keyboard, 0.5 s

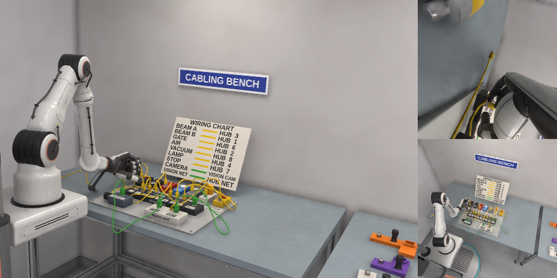R -271 626 1827, 91 39 14, -14 -2 99, 15, tips 24 41 155, 25 93 156, 9 60 103, -14 57 94, -30 56 84. Base. Camera 671, 1 22 97, 100 -6 0

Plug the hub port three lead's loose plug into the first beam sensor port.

> r3 w2 index 0 -1 0 middle 0 1 1
